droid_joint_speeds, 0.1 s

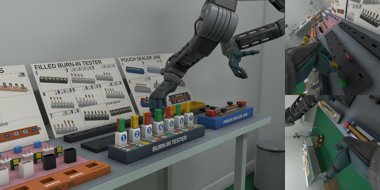R joints -53 16 -16 126 63 -88 18, -13 -21 257, -84 54 2, 38 62 -68, 96, tips 15 -12 123, 21 106 124, 4 106 125, -13 107 122. L joints -3 42 -56 106 -9 -92 129, 288 278 64, 0 0 -100, -38 -92 0, 4, tips 15 -33 124, 16 -61 125, 6 -44 66, -10 -41 58. Torso joints 594. Base. Camera -150 1523 391, 37 -91 -18, -93 -37 0

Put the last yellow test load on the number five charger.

[0.00, 0.00, 0.00, 0.00, 0.00, 0.00, 0.00, 0.00, 0.000, 0.000, 0.000, 0.000, 0.000, 0.000, 0.000, 0.000, 0.000, 0.000, 0.000, 0.000, 0.01, 0.41, 0.05, 0.75, 0.25, -0.37, 0.01, 1.00, 0.000, 0.000, 0.000, 0.000, 0.000, 0.000, 0.000, -0.001, -0.015, 0.000, -0.005, -0.010, 0.000, 0.000, 0.000, 0.00]
